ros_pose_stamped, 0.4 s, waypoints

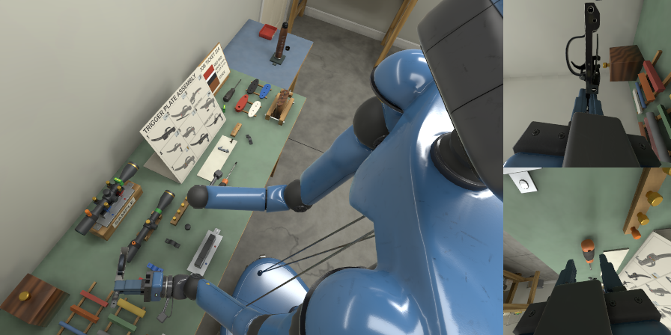R 454 -198 86, 1 -53 -85, 100 5 -2, 46. L 548 241 169, 89 44 16, 1 32 -95, 7. Base. Camera 219 300 1150, 12 -54 -84, -92 -38 12
right_pose: {position: {x: 0.4540, y: -0.1976, z: 0.0856}, orientation: {x: 0.660, y: 0.699, z: -0.197, w: 0.190}}
right_gripper: {position: 0.0458}
left_pose: {position: {x: 0.5478, y: 0.2408, z: 0.1691}, orientation: {x: -0.496, y: 0.418, z: -0.304, w: 0.698}}
left_gripper: {position: 0.0074}
base: {forward: 0.0000, left: 0.0000, turn_left: 0.000}

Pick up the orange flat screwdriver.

right_pose: {position: {x: 0.4549, y: -0.2428, z: 0.0649}, orientation: {x: 0.676, y: 0.662, z: -0.232, w: 0.227}}
left_pose: {position: {x: 0.5478, y: 0.2409, z: 0.1693}, orientation: {x: -0.496, y: 0.417, z: -0.305, w: 0.698}}
left_gripper: {position: 0.0000}
base: {forward: 0.0000, left: 0.0002, turn_left: 0.000}
